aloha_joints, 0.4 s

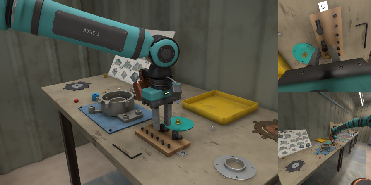R joints 28 14 97 0 70 -110, 682 -339 40, 0 0 -100, -99 13 0, 32. Base. Camera 194 -791 383, 62 70 -34, 74 -68 -5
[0.492, 0.246, 1.684, -0.003, 1.217, -1.929, 0.29, 0.000, 0.000, 0.000]

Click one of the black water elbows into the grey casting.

[0.493, 0.250, 1.698, -0.003, 1.198, -1.929, 0.29, 0.000, 0.000, 0.000]
